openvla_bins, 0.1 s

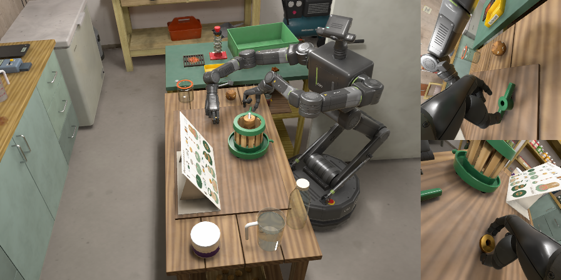R 30 -119 2051, 4 75 66, 1 66 -75, 52, tips 15 14 125, 24 80 125, 6 80 126, -10 40 66, -21 39 60. L 211 -178 2033, -18 89 42, 77 40 -50, 28, tips 15 -17 125, 15 -77 125, 7 -43 74, -10 -40 66, -22 -39 59. Base. Camera 1286, -4 -75 -66

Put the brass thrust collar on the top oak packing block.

128 128 128 128 128 128 134 128 130 128 128 126 128 128 126 128 128 128 128 128 128 128 128 128 128 128 128 128 75 128 128 128 128 128 128 128 128 128 128 128 128 128 128 128 128 128 128
